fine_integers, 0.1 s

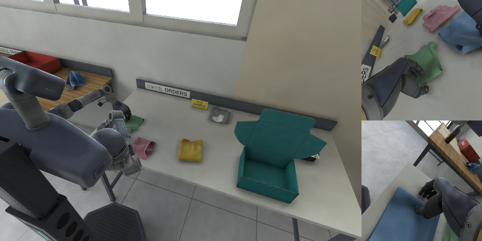R 401 141 17, 0 0 -100, 1 100 0, 34, tips 15 23 124, 21 71 125, 4 72 125, -13 72 122, -28 74 110. L 603 137 17, 0 0 -100, 1 100 0, 34, tips 15 -22 125, 21 -71 126, 4 -71 125, -12 -72 121, -27 -74 109. Base. Camera -240 -566 923, 72 22 -66, 33 -94 4
40074,14076,1723,-101,-31402,10,3353,1539,2279,12428,2117,7115,12535,369,7150,12535,-1259,7157,12180,-2755,7385,10956,60263,13704,1667,-147,-31393,66,3369,1473,-2221,12468,2092,-7080,12564,362,-7100,12500,-1234,-7177,12138,-2726,-7394,10913,0,0,0

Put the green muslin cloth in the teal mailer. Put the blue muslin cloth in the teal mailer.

40067,14052,1307,-108,-31403,5,3373,1549,2270,12429,2118,7174,12496,372,7167,12483,-1256,7161,12177,-2804,7392,10958,60257,13752,1203,-137,-31400,62,3352,1451,-2198,12484,2089,-7091,12564,365,-7107,12498,-1251,-7228,12131,-2780,-7432,10907,5,-16,-1
